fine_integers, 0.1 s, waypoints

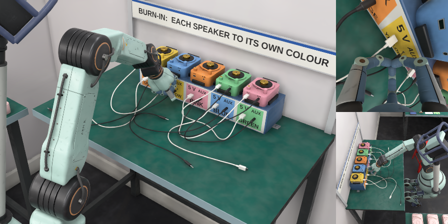R 590 87 45, 58 -2 -82, 37 -88 28, 0, tips 0 -9 133, 5 3 131, -8 5 133. Base. Camera -481 -704 828, 67 50 -54, 60 -80 1
58992,8693,4503,27672,6797,8732,37,0,-909,13305,542,302,13116,-782,497,13336,0,0,0

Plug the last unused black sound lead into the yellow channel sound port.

59438,8740,4513,27671,6796,8743,0,0,-515,13060,243,108,12968,-166,91,12819,-10,-23,1
